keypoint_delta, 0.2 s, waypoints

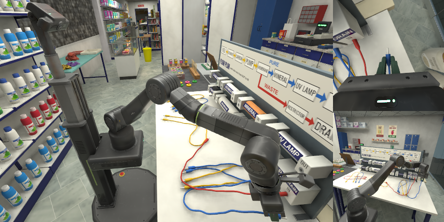R 295 522 260, 34 93 -13, -28 -4 -96, 12. Base. Camera 635, -2 51 86, 100 5 0

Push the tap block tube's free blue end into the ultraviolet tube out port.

R468455521496501485506499508 B500500500
